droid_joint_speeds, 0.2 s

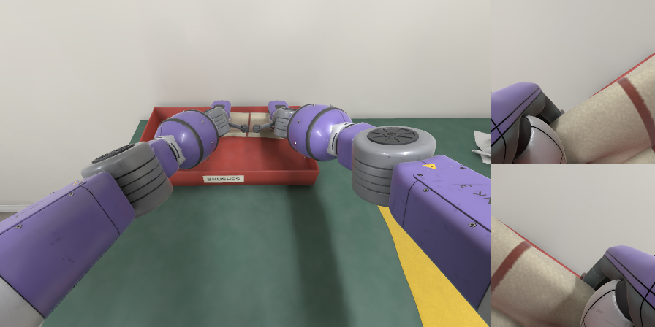R joints 90 8 -101 33 17 -24 85, 757 -96 56, 39 0 -92, 92 0 39, 13, tips 15 28 124, 21 57 125, 4 56 125, -13 51 122. L joints 82 1 -70 25 3 -25 68, 759 68 56, 39 0 -92, -92 -1 -39, 12, tips 15 -30 125, 21 -56 126, 3 -56 125, -13 -72 121. Torso joints 471. Base. Head 0 50. Camera 144 0 555, 64 0 -77, 0 -100 0

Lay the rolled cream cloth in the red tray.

[-0.01, 0.07, 0.00, 0.15, -0.01, -0.08, 0.02, 0.89, 0.000, 0.000, 0.000, 0.000, 0.000, 0.000, 0.000, 0.000, 0.000, 0.000, 0.000, 0.000, -0.06, 0.08, 0.00, 0.21, 0.00, -0.13, 0.00, 0.92, 0.000, 0.000, 0.000, 0.000, 0.000, 0.000, 0.000, 0.000, 0.000, 0.000, 0.000, 0.000, -0.001, 0.000, 0.000, 0.00, 0.00, 0.00]
